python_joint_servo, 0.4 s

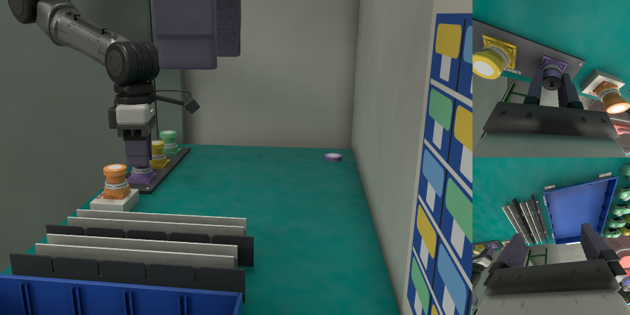R joints 28 46 -50 121 50 -98 57, 384 -228 280, 0 0 -100, 0 -100 0, 94. L joints -29 24 -26 110 6 -75 43, 155 210 53, 0 0 -100, 17 -99 0, 29. Torso joints 604. Base. Camera 467 -595 302, -15 95 -29, 99 16 -1
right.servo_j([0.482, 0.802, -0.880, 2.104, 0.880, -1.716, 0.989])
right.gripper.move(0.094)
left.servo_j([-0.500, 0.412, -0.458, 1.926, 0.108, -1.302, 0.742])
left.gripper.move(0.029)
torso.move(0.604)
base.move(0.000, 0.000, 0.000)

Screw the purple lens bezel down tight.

right.servo_j([0.482, 0.805, -0.878, 2.105, 0.882, -1.717, 0.988])
left.servo_j([-0.367, 0.585, -0.697, 1.919, 0.177, -1.262, 0.285])
left.gripper.move(0.042)
